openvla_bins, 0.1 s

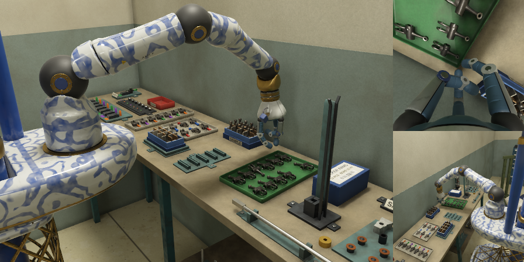R 257 41 1206, 15 95 29, -56 -16 81, 24, tips 0 29 103, 13 8 147, -14 8 147. Base. Camera 539, -4 -93 -37

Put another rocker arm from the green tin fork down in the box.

130 133 126 128 128 128 43 128 128 128 128 128 128 128 128 128 128 128 128
